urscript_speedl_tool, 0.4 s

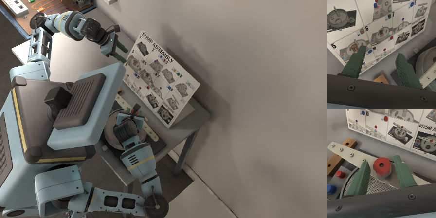R 14 1269 767, 14 58 80, 98 0 -18, 42. L -48 1182 1024, 71 70 -5, -7 1 -100, 53. Base. Camera 2271, 10 84 53, 99 -12 0

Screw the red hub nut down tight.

speedl(in_tool([0.026, 0.003, -0.024, 0.00, 0.00, 0.00]), a=5) # right
rq_move(154) # right
speedl(in_tool([0.004, 0.052, 0.010, 0.06, -0.13, -0.08]), a=5) # left
rq_move(132) # left
set_base([0.000, 0.000, 0.000])
